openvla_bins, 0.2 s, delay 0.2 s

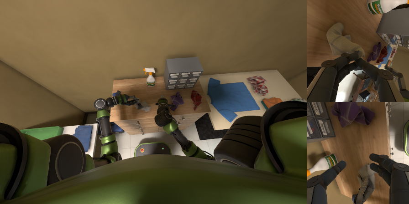R 63 12 775, 3 -3 100, -4 100 3, 50, tips 0 -34 145, 12 33 146, -12 33 146. L -141 -11 786, 61 5 79, 64 -61 -46, 0, tips 0 4 145, 12 -7 146, -12 -6 147. Base. Camera 1015, 0 -46 -89

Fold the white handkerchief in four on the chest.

123 130 133 117 128 128 102 128 128 128 128 128 128 128 128 128 111 140 138 127 125 133 0 128 128 128 128 128 128 128 128 128 128 128 128
